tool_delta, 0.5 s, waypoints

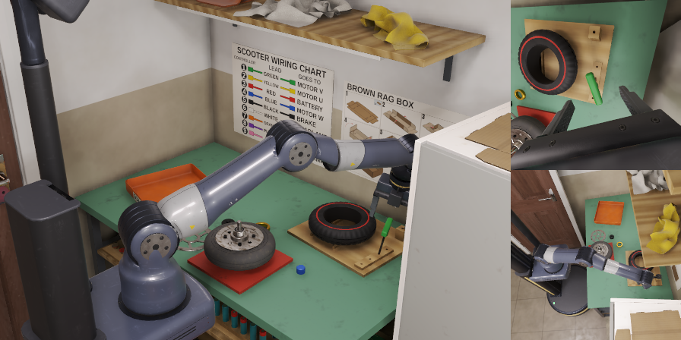R 350 905 1486, -11 97 20, 90 19 -40, 86. Base. Camera 1060, 0 45 89, 100 1 0

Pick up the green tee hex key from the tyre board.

R506499529497495499460 B500500500
